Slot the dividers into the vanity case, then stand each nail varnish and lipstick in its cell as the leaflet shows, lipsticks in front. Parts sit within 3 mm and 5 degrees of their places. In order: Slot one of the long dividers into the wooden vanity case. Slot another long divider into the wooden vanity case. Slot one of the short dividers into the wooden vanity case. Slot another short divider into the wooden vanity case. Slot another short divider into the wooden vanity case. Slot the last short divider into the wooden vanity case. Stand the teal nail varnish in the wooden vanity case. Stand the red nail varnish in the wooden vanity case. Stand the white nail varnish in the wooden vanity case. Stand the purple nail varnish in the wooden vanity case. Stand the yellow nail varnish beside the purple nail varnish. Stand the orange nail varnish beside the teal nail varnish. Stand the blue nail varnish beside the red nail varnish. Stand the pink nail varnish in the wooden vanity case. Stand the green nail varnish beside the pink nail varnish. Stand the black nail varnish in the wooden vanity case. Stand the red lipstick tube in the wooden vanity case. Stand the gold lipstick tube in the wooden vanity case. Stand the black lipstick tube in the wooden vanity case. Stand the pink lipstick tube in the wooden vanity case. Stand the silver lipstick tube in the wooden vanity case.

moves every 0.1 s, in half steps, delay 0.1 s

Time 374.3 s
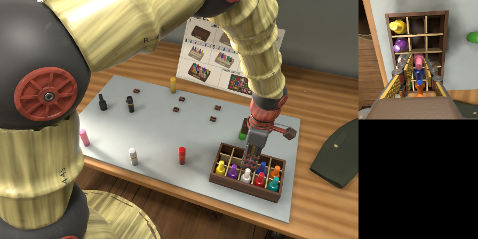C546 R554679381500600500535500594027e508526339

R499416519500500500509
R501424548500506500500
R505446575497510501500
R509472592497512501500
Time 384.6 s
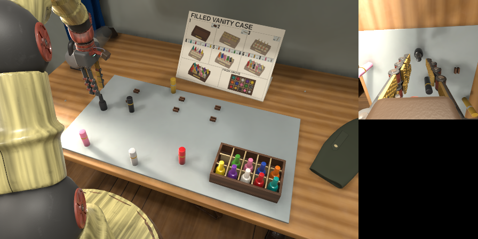C546 R418672462500600500535500594036e435539380

R501496498
R503496499
hold
R503496497
hold
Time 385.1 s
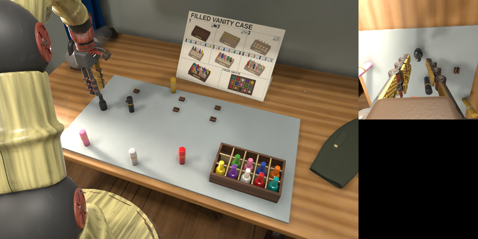C546 R418672462500600500535500594036e435539380

hold
hold
R499512497
R498530499
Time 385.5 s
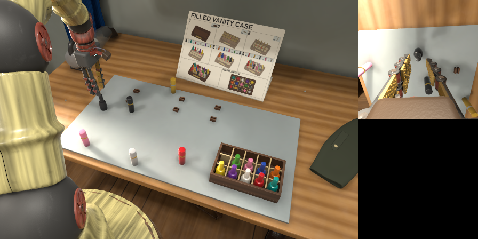C546 R418672462500600500535500594036e435539380

R499544497
R501544498500500500464
R501530496
R501514496
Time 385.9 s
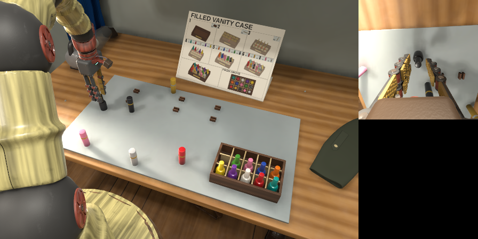C546 R418682462500600499535501594036e435545382

R501502496
hold
hold
hold
